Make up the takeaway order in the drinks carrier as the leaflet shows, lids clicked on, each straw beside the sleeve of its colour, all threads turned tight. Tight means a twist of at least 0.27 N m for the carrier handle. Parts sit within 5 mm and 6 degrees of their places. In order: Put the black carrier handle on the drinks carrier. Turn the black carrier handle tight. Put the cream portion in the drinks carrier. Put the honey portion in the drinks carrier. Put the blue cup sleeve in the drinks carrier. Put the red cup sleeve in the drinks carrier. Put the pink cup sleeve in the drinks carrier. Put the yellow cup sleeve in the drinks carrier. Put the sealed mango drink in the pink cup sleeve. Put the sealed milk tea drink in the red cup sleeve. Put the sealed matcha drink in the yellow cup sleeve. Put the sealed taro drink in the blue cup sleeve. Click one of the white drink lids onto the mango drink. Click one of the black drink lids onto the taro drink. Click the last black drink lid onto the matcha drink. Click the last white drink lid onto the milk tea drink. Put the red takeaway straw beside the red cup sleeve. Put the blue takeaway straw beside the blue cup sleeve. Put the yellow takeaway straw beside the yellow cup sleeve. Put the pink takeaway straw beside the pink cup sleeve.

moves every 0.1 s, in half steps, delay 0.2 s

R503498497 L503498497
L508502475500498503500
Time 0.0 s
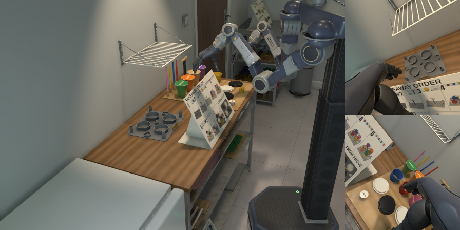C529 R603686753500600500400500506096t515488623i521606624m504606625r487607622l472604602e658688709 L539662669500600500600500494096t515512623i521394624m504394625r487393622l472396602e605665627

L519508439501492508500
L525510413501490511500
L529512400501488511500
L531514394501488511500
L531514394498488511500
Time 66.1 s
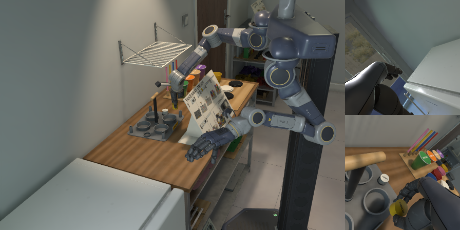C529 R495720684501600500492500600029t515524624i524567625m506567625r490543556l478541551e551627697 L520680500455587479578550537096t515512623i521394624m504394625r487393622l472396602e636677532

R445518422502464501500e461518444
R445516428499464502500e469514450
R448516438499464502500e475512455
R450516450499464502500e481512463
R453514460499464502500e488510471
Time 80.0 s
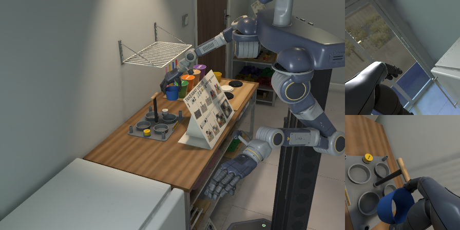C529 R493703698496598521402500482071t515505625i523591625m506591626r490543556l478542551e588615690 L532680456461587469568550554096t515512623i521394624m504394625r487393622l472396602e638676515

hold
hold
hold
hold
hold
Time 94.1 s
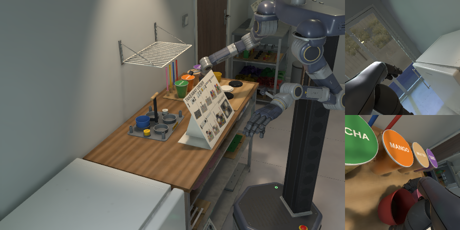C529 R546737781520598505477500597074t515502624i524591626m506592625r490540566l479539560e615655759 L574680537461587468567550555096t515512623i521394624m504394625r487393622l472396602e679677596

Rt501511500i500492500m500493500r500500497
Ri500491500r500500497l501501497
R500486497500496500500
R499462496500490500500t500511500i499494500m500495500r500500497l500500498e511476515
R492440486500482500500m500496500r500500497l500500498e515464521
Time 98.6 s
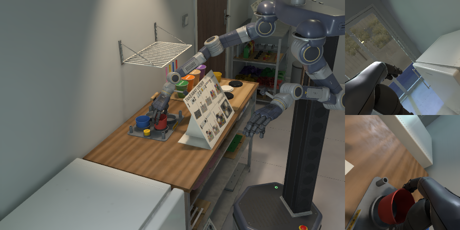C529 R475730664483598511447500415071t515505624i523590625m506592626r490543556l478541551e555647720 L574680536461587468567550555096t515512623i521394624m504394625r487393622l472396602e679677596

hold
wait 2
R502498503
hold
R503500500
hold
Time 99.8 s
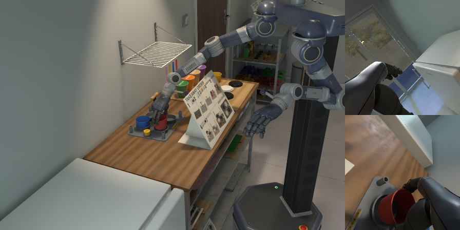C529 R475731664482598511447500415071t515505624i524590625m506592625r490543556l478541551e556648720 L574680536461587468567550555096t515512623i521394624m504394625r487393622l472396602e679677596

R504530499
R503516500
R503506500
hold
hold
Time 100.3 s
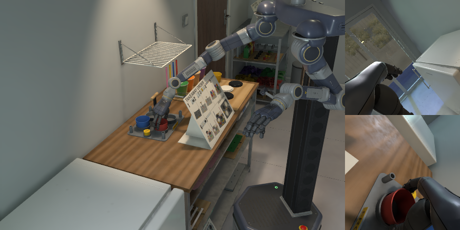C529 R476738665482598511447500415071t515505624i524590625m506592625r490543556l478541551e557653716 L574680536461587468567550555096t515512623i521394624m504394625r487393622l472396602e679677596

hold
Rt500506500i500497500m500498500
Rt500499500i500499500m500499500
Rt500498500i500501500m500501500
Rt500497500i500503500m500503500
Rt500497500i500504500m500504500
Rt500492500i500508500m500508500r500499502l500499501
Rt500488499i500510500m500511500r500497503l500498505
Rm500508500r500498506l500499504
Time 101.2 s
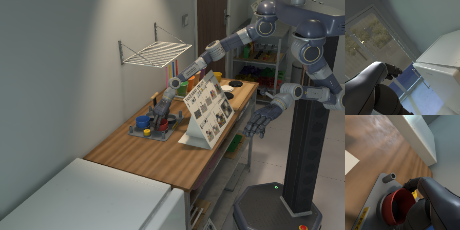C529 R476738665482598511447500415078t515501624i524593625m506595625r490543556l478541551e557653716 L574680536461587468567550555096t515512623i521394624m504394625r487393622l472396602e679677596

Ri500504499r500499504
Ri500501500l501499504
Rr500500502l501499504
Rr500500502l501499504
Rr500500502
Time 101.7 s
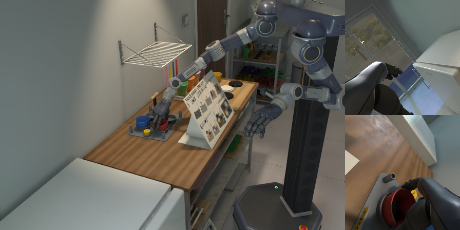C529 R476738665482598511447500415096t515489623i524604625m506605625r490541561l478540556e557653716 L574680536461587468567550555096t515512623i521394624m504394625r487393622l472396602e679677596

Rr500500502
Rr500500502
Rr500500502
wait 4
R502488499
R503472498
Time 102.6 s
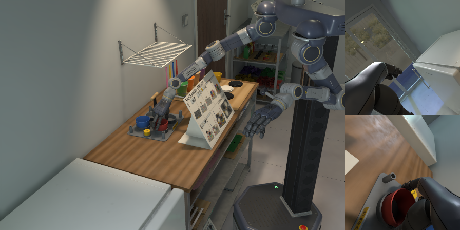C529 R476738665482598511447500415096t515490623i524604625m506605625r490540566l479539560e557653716 L574680536461587468567550555096t515512623i521394624m504394625r487393622l472396602e679677596

R509456499
R513444501497500500500e493460537
R522452521494494499500
R538474549490480500500
R548492569488470501500
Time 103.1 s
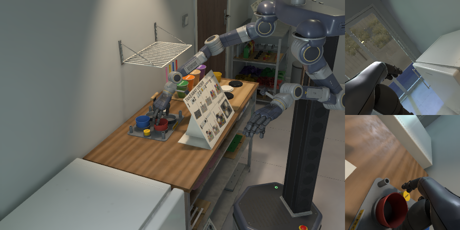C529 R478728665482598510448499415096t515490623i524604625m506605625r490540566l479539560e556647722 L574680536461587468567550555096t515512623i521394624m504394625r487393622l472396602e679677596

R549502581488466504500
R549506585488468504500
R550508587488472501500e555526535
R552508589490480500500e547514535
R551504591494490499500e551508537
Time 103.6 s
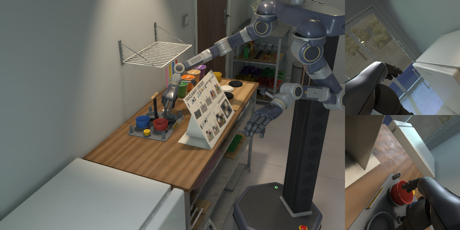C529 R490727685479598495473489404096t515490623i524604625m506605625r490540566l479539560e572655738 L574680537461587468567550555096t515512623i521394624m504394625r487393622l472396602e679677596

R551498591496500498500e555504539
R550492590496510495500e561500540
R550488590500520493500e566496541
R549486588501528492500e571492540
R548484586501532492500e570488536
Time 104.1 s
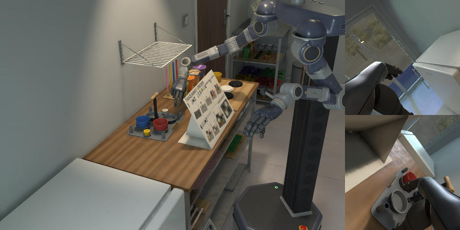C529 R504726710481598489474484405096t515490623i524604625m506605625r490540566l479539560e587657749 L574680537461587468567550555096t515512623i521394624m504394625r487393622l472396602e679677596

R547484585503534490500e567486531
R545486583502534489500e560482525
R547488585502532489500
R549492585502528486500
R552498586501522484500
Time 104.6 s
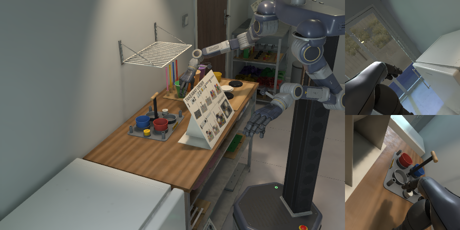C529 R517723735487599496444489418096t515490623i524604625m506605625r490540566l479539560e607654759 L574680537461587468567550555096t515512623i521394624m504394625r487393622l472396602e679677596

R552504586499518486500e527482513
R552506586498516484500
R554510585495512484500
R555510586495512484500
R554510585494516485500e498488504
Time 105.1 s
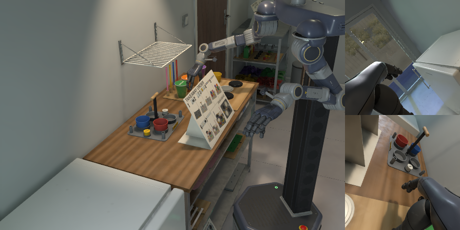C529 R531724759501600497428498430096t515490623i524604625m506605625r490540566l479539560e617650762 L574680537461587468567550555096t515512623i521394624m504394625r487393622l472396602e679677596

R553508583493522487500e496488505
R549502578492526489500e497492502 L503500498
R544496572491530491500e500494503
R537494562493534493500
R531492554494536495500
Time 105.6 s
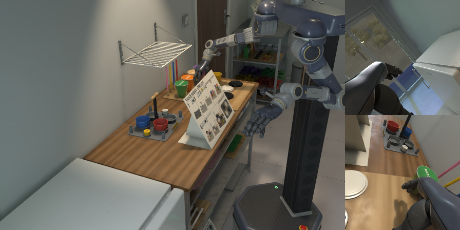C529 R546726782512599487416503446096t515490623i524604625m506605625r490540566l479539560e617647763 L574679537461587468567550555096t515512623i521394624m504394625r487393622l472396602e679677596

R527492547493534497500
R524492544494534499500
R524492540494534499500
R521492536494534502500
R519494533494536502500
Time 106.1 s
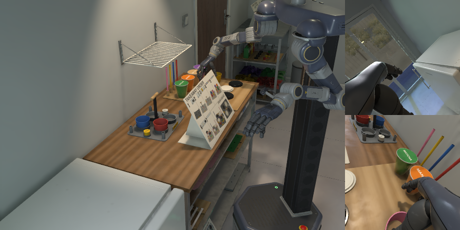C529 R553724797509597477403503477096t515490623i524604625m506605625r490540566l479539560e619647764 L574679537461587468567550555096t515512623i521394624m504394625r487393622l472396602e679677596

R519498530494536502500e526500498
R519500526494534502500
R518502524495534504500
R513512518495532504500
R509522509494528502500
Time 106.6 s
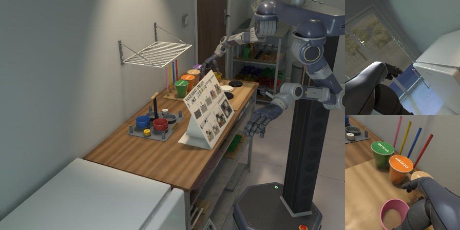C529 R558724805498595469401501511096t515490623i524604625m506605625r490540566l479539560e626648763 L575679537461587468567550555096t515512623i521394624m504394625r487393622l472396602e679677596

R505520504496520501500
R503510500
hold
hold
hold
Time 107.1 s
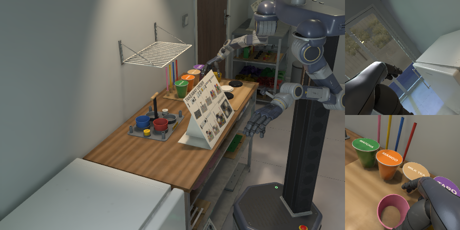C529 R559728808491594467404500529096t515490623i524604625m506605625r490540566l479539560e629651761 L574679537461587468567550555096t515512623i521394624m504394625r487393622l472396602e679677596

hold
hold
R500498497
R499498496
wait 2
R502498499
R500502497
R500520493
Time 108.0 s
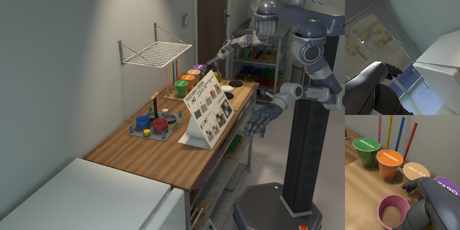C529 R559728807491594467404500528096t515490623i524604625m506605625r490540566l479539560e629651761 L575679537461587468567550555096t515512623i521394624m504394625r487393622l472396602e679677596

R498540487
R496540488
R499530491
R501514494
R500502497
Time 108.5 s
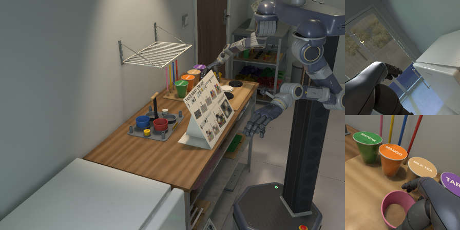C529 R558736805491594467404500528096t515490623i524604625m506605625r490540566l479539560e626655759 L574679537461587468567550555096t515512623i521394624m504394625r487393622l472396602e679677596

hold
hold
Rt500508501i500496500m500495500
Rt500515501i500488500m500487500
Rt500514500i500488500m500487500
Rt500510500i500488500m501487501
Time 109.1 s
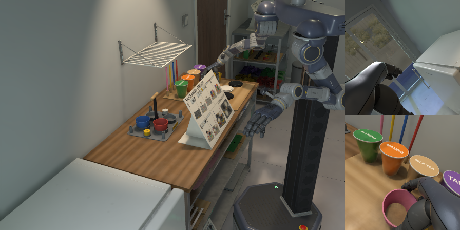C529 R558737805491594467404500528092t515494624i524601625m506602625r490540566l479539560e625656759 L575679537461587468567550555096t515512623i521394624m504394625r487393622l472396602e679677596

Rt500503500i500498500m501498500
Rt500508501i499497501m500498500r500500498l500501498
Rt501513501i499497501m500497500r500500497l501500497
Ri499495501l501500497
Rt501512500i500493500m500494500r500500497l501500497
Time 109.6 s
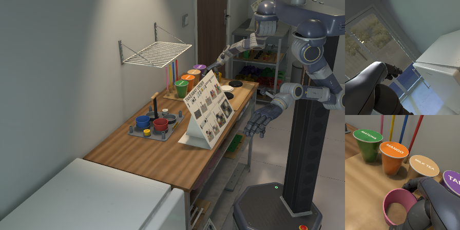C529 R558737805491594467404500528073t515504624i524592625m506592625r490540565l479539559e625656759 L575679537461587468567550555096t515512623i521394624m504394625r487393622l472396602e679677596

Ri500492500r500500497
R502494499l500500498
R500476497r500500497l500500498e519486506
R502458496501496502500e529478509
R507462490501482502500i499494501r500501497l500501498
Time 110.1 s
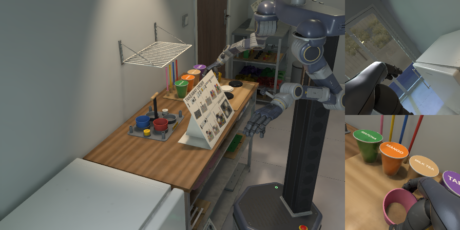C529 R558736805491594467404501528071t515505625i524591625m506591625r490540560l479539555e625656759 L574679537461587468567550555096t515512623i521394624m504394625r487393622l472396602e679677596

R510478480500470500500
R504494475500466500500
R499506471500464500500r499501499l500501499
R493510463500464500500
R483506453499464498500
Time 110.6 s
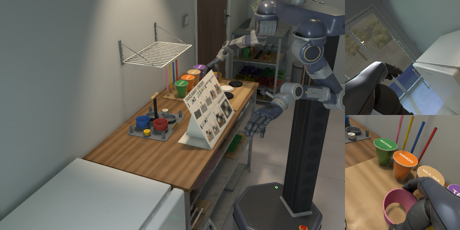C529 R560730801498594466400500506072t515505625i524592626m506591625r490541557l479540552e626652761 L575679537461587468567550555096t515512623i521394624m504394625r487393622l472396602e679677596

R467494440499468498500r500501499l500501499
R451482429500474500500e504494505
R443470425500484500500e516490505
R440462427500492500500e514492502
R440460427e511492502
